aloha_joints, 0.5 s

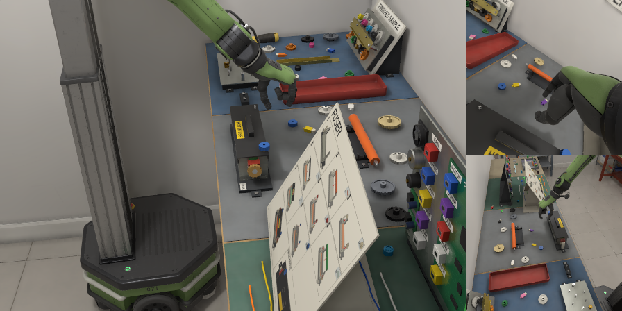R joints -51 98 90 5 101, 412 -498 146, 2 10 -99, 100 1 2, 22, tips 15 21 124, 15 73 125, 6 43 74, -10 40 66. Torso joints 859. Base. Camera 158 -1817 843, 8 84 -53, 99 -14 -6
[-0.891, 1.702, 1.578, 0.080, 1.760, 0.23, 0.015, 0.021, 0.124, 0.015, 0.073, 0.125, 0.006, 0.043, 0.074, -0.010, 0.040, 0.066, 0.859, 0.000, 0.000, 0.000]

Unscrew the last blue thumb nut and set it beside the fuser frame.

[-0.936, 1.602, 1.344, 0.221, 1.659, 0.23, 0.015, 0.021, 0.124, 0.015, 0.072, 0.125, 0.006, 0.043, 0.074, -0.010, 0.040, 0.066, 0.859, 0.000, 0.000, -0.001]
